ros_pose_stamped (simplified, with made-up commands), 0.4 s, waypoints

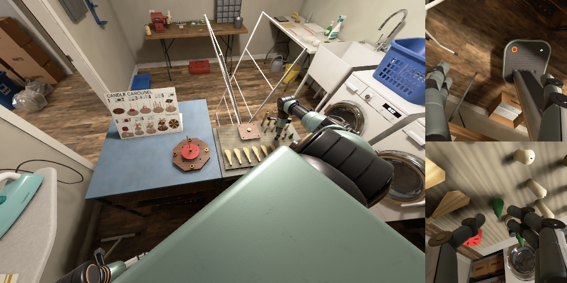R 295 -714 890, -17 -10 -98, 50 -86 0, 31, tips 0 -24 146, 12 24 146, -12 24 146. L 225 255 924, 1 4 -100, -3 -100 -4, 126, tips 0 75 145, 12 -74 147, -12 -74 147. Base. Camera 108 -46 1597, 45 -35 -82, -61 -79 0
right_pose: {position: {x: 0.2948, y: -0.7144, z: 0.8898}, orientation: {x: 0.961, y: 0.259, z: -0.093, w: 0.027}}
right_gripper: {position: 0.0311}
right_thumb: {thumb_x: 0.0000, thumb_y: -0.0245, thumb_z: 0.1460}
right_index: {index_x: 0.0115, index_y: 0.0236, index_z: 0.1460}
right_middle: {middle_x: -0.0115, middle_y: 0.0238, middle_z: 0.1464}
left_pose: {position: {x: 0.2251, y: 0.2553, z: 0.9240}, orientation: {x: -1.000, y: 0.014, z: -0.002, w: 0.021}}
left_gripper: {position: 0.1261}
left_thumb: {thumb_x: 0.0000, thumb_y: 0.0751, thumb_z: 0.1454}
left_index: {index_x: 0.0115, index_y: -0.0741, index_z: 0.1465}
left_middle: {middle_x: -0.0115, middle_y: -0.0741, middle_z: 0.1465}
base: {forward: 0.0000, left: 0.0000, turn_left: 0.000}

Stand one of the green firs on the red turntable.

right_pose: {position: {x: 0.2929, y: -0.7185, z: 0.8566}, orientation: {x: 0.961, y: 0.259, z: -0.093, w: 0.027}}
right_gripper: {position: 0.0314}
right_thumb: {thumb_x: 0.0000, thumb_y: -0.0244, thumb_z: 0.1460}
right_index: {index_x: 0.0115, index_y: 0.0244, index_z: 0.1466}
right_middle: {middle_x: -0.0115, middle_y: 0.0245, middle_z: 0.1464}
left_pose: {position: {x: 0.2250, y: 0.2553, z: 0.9240}, orientation: {x: -1.000, y: 0.014, z: -0.002, w: 0.021}}
